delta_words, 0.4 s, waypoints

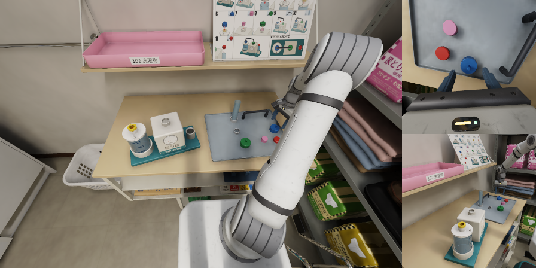R 412 603 561, 0 100 1, -42 -1 91, 64. Camera 1443, 0 78 62, 100 0 0

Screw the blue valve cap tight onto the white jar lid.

R left 1 down 22
